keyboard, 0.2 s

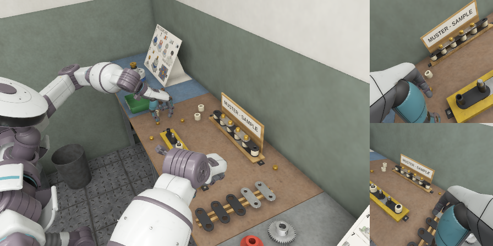R -4 668 605, -16 97 20, 77 0 63, 54, tips 22 7 153, 21 108 155, 9 54 93. L -181 760 1134, 1 100 1, -91 1 -41, 24, tips 21 -28 154, 22 -89 155, 9 -55 93. Base. Camera 1693, -6 58 81, 99 10 0

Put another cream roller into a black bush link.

R> x1 L> a17 f4 w41 x1
